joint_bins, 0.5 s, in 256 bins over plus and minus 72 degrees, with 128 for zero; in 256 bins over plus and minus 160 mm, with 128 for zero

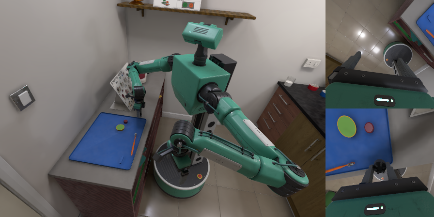R joints 61 45 -82 131 -114 93 -64, 389 -148 105, 0 0 -100, -52 -85 0, 37. L joints 9 87 8 127 97 -105 38, 390 449 313, 0 0 -100, 0 -100 0, 110. Torso joints 660. Base. Camera 597 732 900, -32 -71 -63, -93 36 7

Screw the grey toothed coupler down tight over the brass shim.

140 159 145 137 154 132 115 1 128 128 128 128 128 128 128 255 128 128 128 128
